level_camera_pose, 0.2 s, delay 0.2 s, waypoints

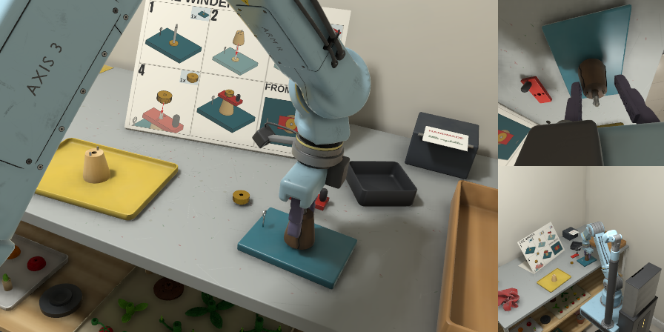R 115 404 556, 0 100 0, -45 0 -89, 46. Base. Camera 1287, 4 52 85, 100 -7 0
R529601389500600500455500411046 B500500500

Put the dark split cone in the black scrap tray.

R529601389500600500455500411006
